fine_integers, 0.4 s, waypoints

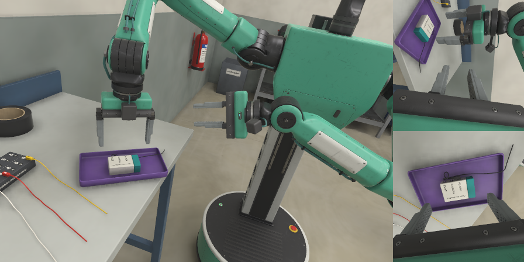R 527 -496 97, 2 0 -100, -61 79 -1, 104. L 449 -334 182, 2 -96 -29, -27 -28 92, 35. Camera 1012 -226 447, -86 -16 -48, -27 95 17
52685,-49593,9684,-10075,29563,-31,10401,44929,-33430,18213,18533,-2430,2026,3471

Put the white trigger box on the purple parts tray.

52664,-49601,12669,-10082,29589,-37,10401,44943,-33420,18214,18530,-2434,2034,3509
